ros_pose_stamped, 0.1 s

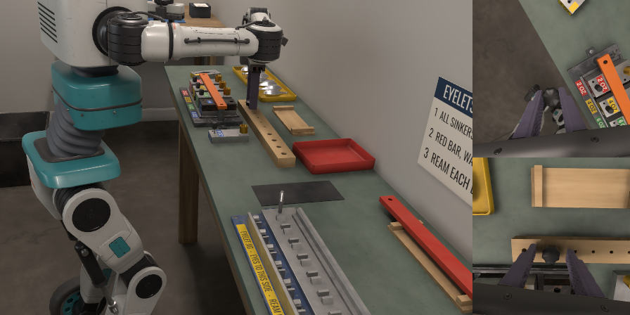R 513 -63 49, 0 0 -100, -44 -90 0, 57. L 360 260 139, 0 0 -100, 76 -65 0, 29. Base. Camera -329 -1246 566, 50 74 -44, 84 -53 6
right_pose: {position: {x: 0.5126, y: -0.0634, z: 0.0489}, orientation: {x: -0.974, y: 0.228, z: -0.002, w: 0.001}}
right_gripper: {position: 0.0569}
left_pose: {position: {x: 0.3604, y: 0.2601, z: 0.1385}, orientation: {x: -0.909, y: -0.417, z: 0.001, w: 0.000}}
left_gripper: {position: 0.0292}
base: {forward: 0.0000, left: 0.0000, turn_left: 0.000}

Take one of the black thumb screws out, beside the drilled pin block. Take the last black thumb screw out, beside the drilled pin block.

right_pose: {position: {x: 0.5128, y: -0.0632, z: 0.0492}, orientation: {x: -0.974, y: 0.228, z: -0.001, w: 0.001}}
right_gripper: {position: 0.0572}
left_pose: {position: {x: 0.3603, y: 0.2601, z: 0.1387}, orientation: {x: -0.909, y: -0.417, z: 0.001, w: 0.000}}
left_gripper: {position: 0.0003}
